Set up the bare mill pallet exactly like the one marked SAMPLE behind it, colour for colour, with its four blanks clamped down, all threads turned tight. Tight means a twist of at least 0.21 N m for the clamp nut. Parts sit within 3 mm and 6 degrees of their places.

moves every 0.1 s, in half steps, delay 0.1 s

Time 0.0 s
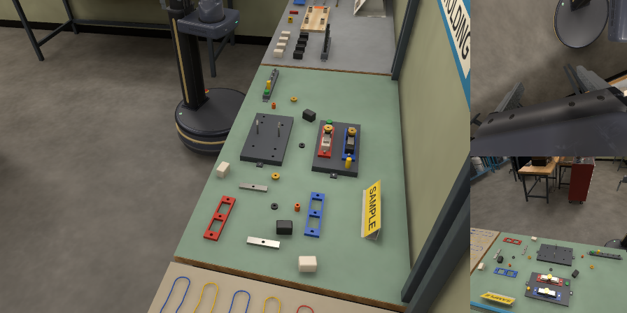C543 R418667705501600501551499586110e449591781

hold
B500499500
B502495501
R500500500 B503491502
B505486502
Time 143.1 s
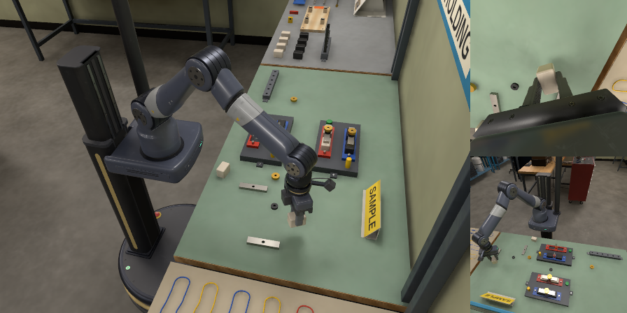C543 R534727424500600499522499402031e477622465

R483472605500472500500
R483472607500472500500
R481474607502472500500
R481476605502470500500
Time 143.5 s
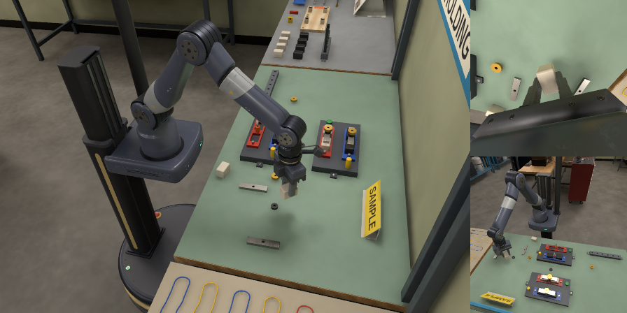C543 R530721447500600499541499409031e472610479

R481476607502470500500
R481478609500470500500
R481480607500470500500
R481482607502470502500
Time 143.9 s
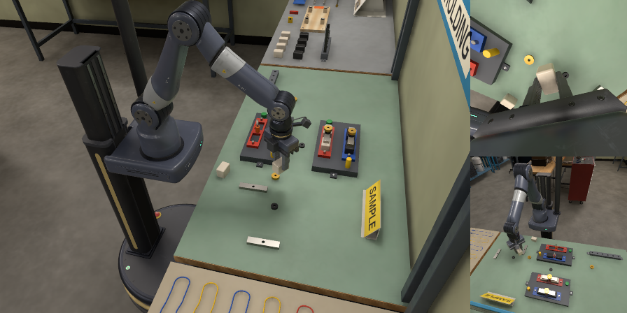C543 R526716471501600499561499421031e466602491

R481482607502472502500
R483482609502472500500
R481484609502472500500
R481486609502472500500
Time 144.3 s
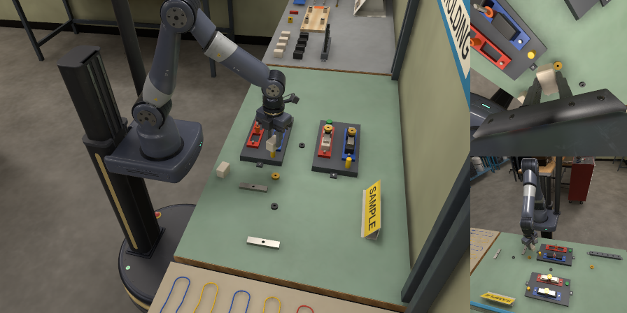C543 R522712495500600500577500436031e460598502

R483486609500472500500
R483488609500474500500
R483492607502476500500
R481496609502476500500
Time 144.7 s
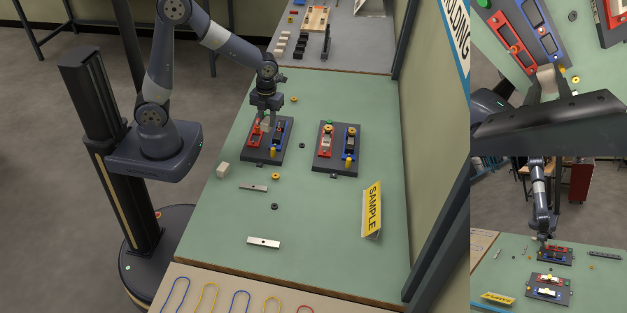C543 R518710522500600499589499455031e454595513

R483498607502478500500
R484504603502482500500
R486512593502484502500
R489520566502488502500
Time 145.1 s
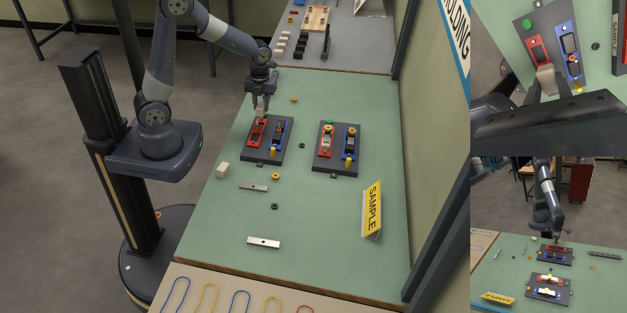C543 R514711542500600499595499468031e454596519

R494524538
R499516514
hold
R500498498
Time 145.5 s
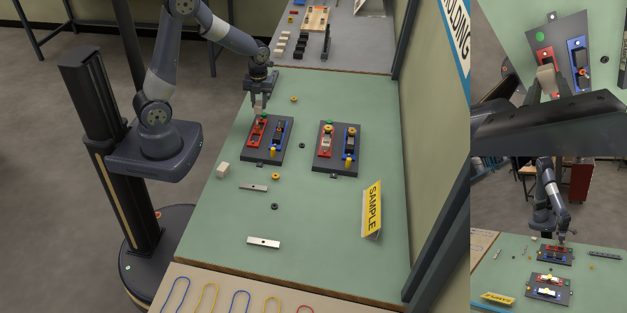C543 R513715549500600500596500471031e457598524

hold
hold
hold
R498498496
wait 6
R498512494500498500500
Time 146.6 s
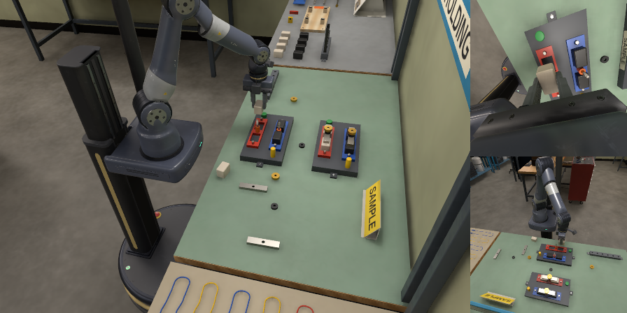C543 R513714549500600500596500471031e457598524

R498524492
R500528494
R498528498
R498528498
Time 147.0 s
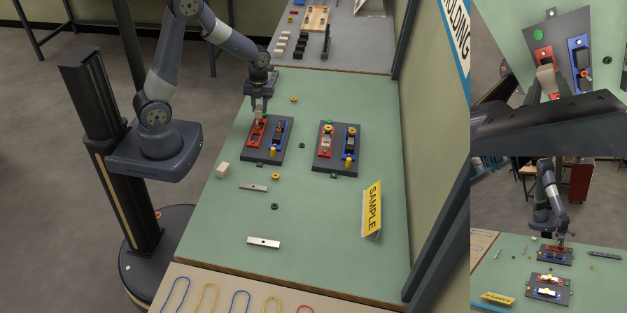C543 R513720548499600500596500472031e459599524

R498528498
R498528498
R498528498
R500526498
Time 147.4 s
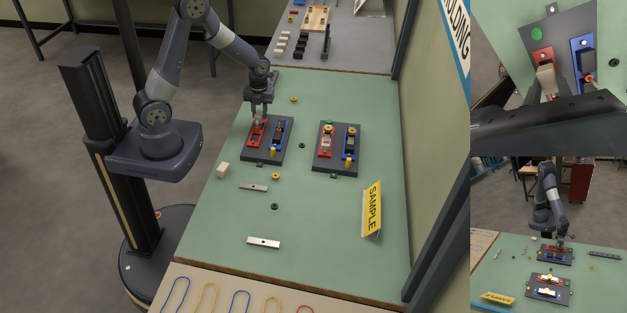C543 R513726548500600500596500472031e464601526

R500526500
R498518500
R498512498
R498508498
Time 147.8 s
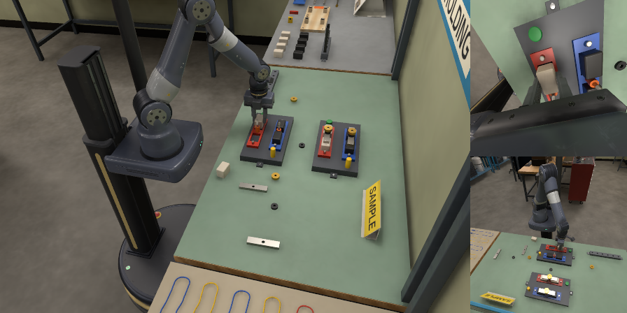C543 R513732548500600500596500472031e467604528

R498508498
R498510498
R498510498
R498510498
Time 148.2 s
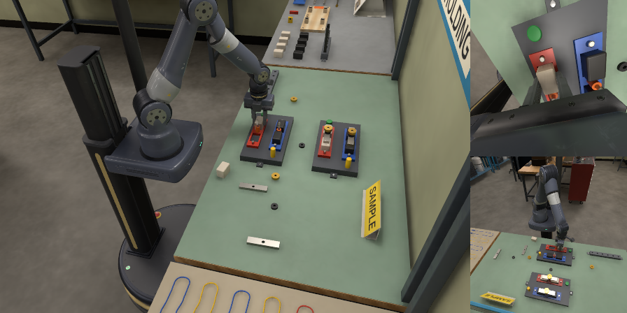C543 R513734548500600500596500472031e469605529

R498508498
hold
hold
R498502500500500498510
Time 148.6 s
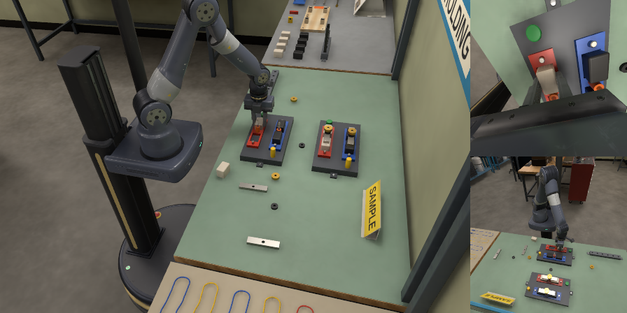C543 R513735548500600500596500472031e470606529

R498502500500500498509
R500500498
hold
R498488498
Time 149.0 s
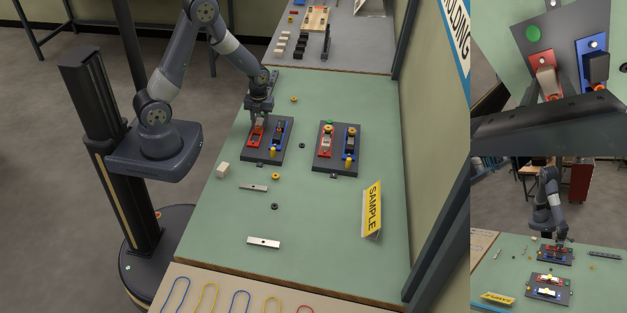C543 R513736548500600500596500472040e470606529

R498472498
R498466498
R498478498
R496472496
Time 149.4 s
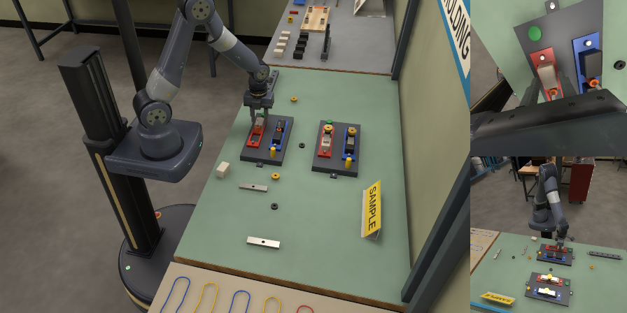C543 R513730548501600500596499472040e467604528

R491444488500502500500
R479426469500506500504
R464426446500508500500
R451444426500510500508
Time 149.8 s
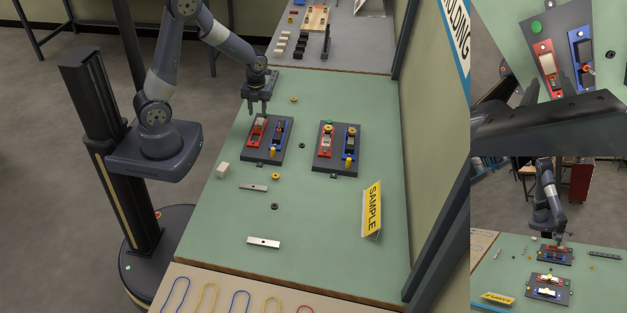C543 R510718543501600500595499469040e458598523

R444468416500510500500
R438488407500510502500
R438502407498510502500
R438514405498510500500
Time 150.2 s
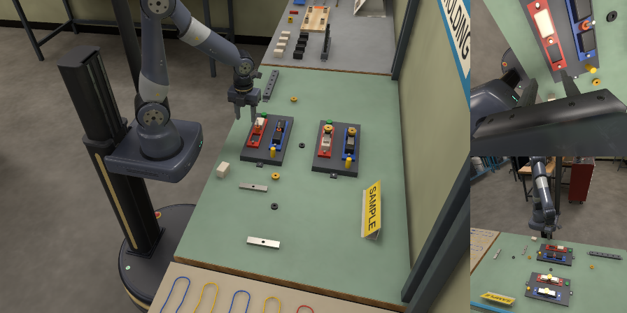C543 R498712525500600501593500462048e443592513

R440524407500510500500
R442534411500510500500
R444542414498510500500
R447552420498510502500
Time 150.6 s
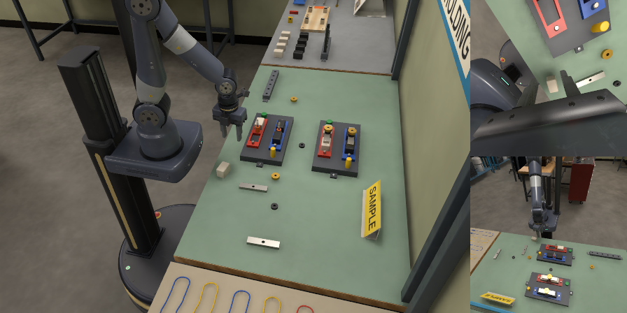C543 R484719503501600501589500454048e436590507

R455562428498508502500
R466560445498506500500
R479550469
R491532488
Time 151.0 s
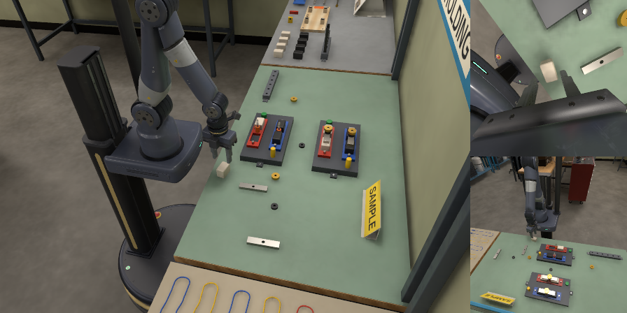C543 R476732491501600501587500450048e448593500

R498512496
R500502498
hold
hold
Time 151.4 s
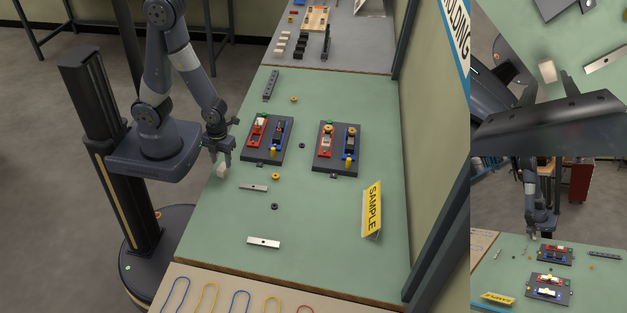C543 R476733491500600500587500450048e450594499

hold
hold
R500500500
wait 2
R504510502500498500500
R506520506500494500500
R504522504
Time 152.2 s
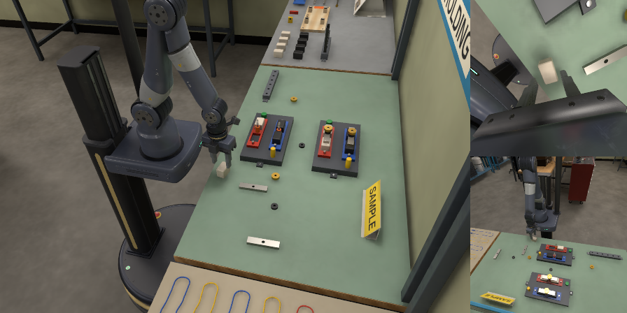C543 R476734491500600500587500451048e452595499

R500522502
R500522500500500500500
R500522500
R498516500
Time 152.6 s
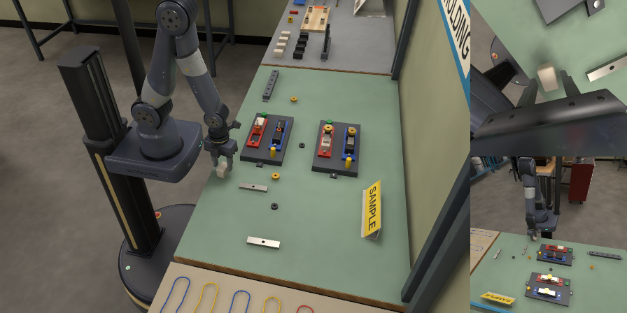C543 R477739492500600500588500453048e459598497

R498510498
hold
R500500500
R500498500500500500474
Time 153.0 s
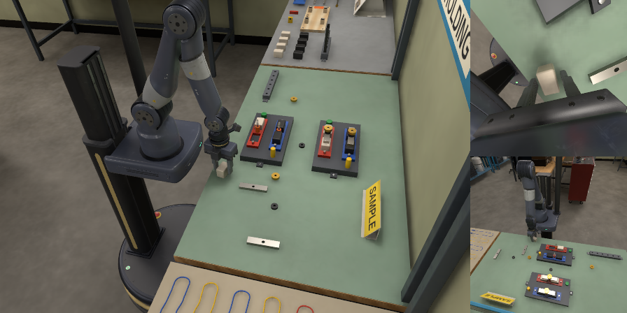C543 R477742492500600500588500453048e463600496

hold
hold
hold
hold
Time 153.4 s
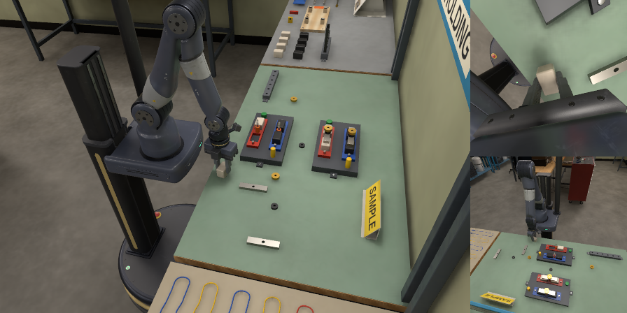C543 R477742492500600500588500453032e462600496

hold
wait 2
R504484506
R511468515500496500500
R525452531500494500500
